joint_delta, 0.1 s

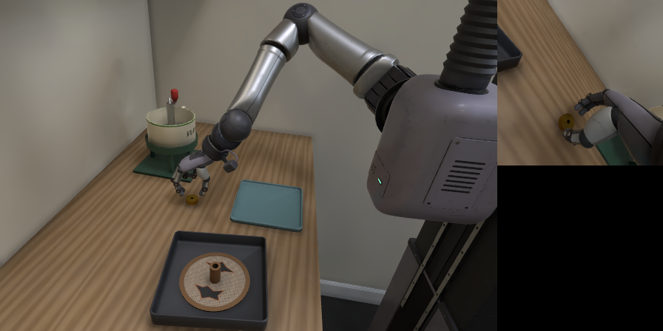R joints 123 42 31 120 43 41 -81, 487 -133 897, 0 0 -100, 100 6 0, 35, tips 13 17 104, 20 64 105, 5 65 105, -9 34 55. Torso joints 796. Base. Camera 329 475 1359, 4 -85 -52, -99 -9 7

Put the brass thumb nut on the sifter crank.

R455498509484455504527503t500498500i500501500m500501500r500500500
